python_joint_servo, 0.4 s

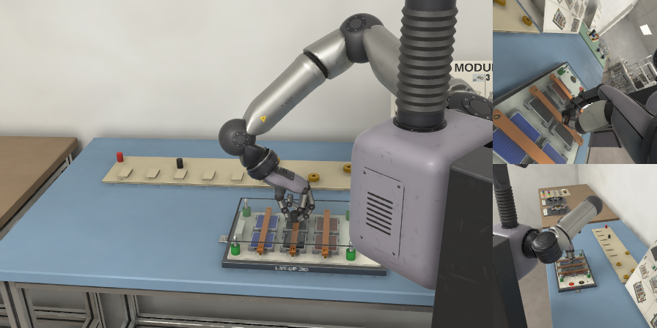R joints 113 17 51 103 127 91 25, 359 -69 69, -4 -2 -100, -74 -67 4, 11, tips 13 28 104, 20 51 105, 6 51 106, -9 35 47. Torso joints 792. Base. Camera -361 642 694, 69 -57 -45, -65 -75 -5
arm.servo_j([1.977, 0.299, 0.897, 1.802, 2.222, 1.589, 0.436])
arm.gripper.move(0.011)
arm.move_thumb(0.013, 0.028, 0.104)
arm.move_index(0.020, 0.051, 0.105)
arm.move_middle(0.006, 0.051, 0.106)
arm.move_ring(-0.009, 0.035, 0.047)
torso.move(0.792)
base.move(0.000, 0.000, 0.000)

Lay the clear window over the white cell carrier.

arm.servo_j([1.957, 0.291, 0.887, 1.795, 2.209, 1.572, 0.437])
arm.gripper.move(0.000)
arm.move_thumb(0.014, 0.045, 0.099)
arm.move_index(0.018, 0.043, 0.102)
arm.move_middle(0.005, 0.042, 0.101)
arm.move_ring(-0.009, 0.036, 0.046)
